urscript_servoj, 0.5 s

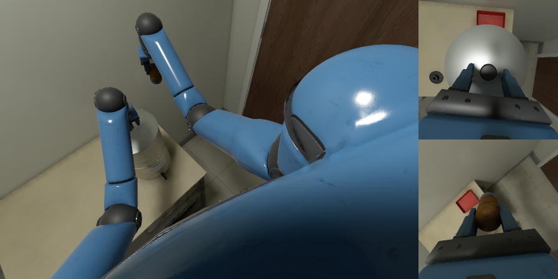R joints 3 46 78 0 -104 -160, 726 -248 412, 35 -1 -94, -36 -93 -12, 48. L joints -30 31 92 -10 -105 -155, 594 -39 345, 34 0 -94, -1 -100 0, 62. Torso joints 819. Base. Head -37 60. Camera 84 -40 948, 40 -30 -87, -61 -80 0
servoj([0.0511, 0.7968, 1.3657, 0.0027, -1.8091, -2.8009]) # right
rq_move(124) # right
servoj([-0.5257, 0.5453, 1.6053, -0.1742, -1.8399, -2.7016]) # left
rq_move(88) # left
set_torso([0.819])
set_base([0.000, 0.000, 0.0000])
set_head([-0.6500, 1.0496])

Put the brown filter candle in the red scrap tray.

servoj([0.0499, 0.7972, 1.3665, 0.0018, -1.8096, -2.8002]) # right
rq_move(153) # right
servoj([-0.4264, 0.5584, 1.7471, -0.1473, -1.9492, -2.7013]) # left
rq_move(52) # left
set_base([0.000, 0.000, -0.0003])
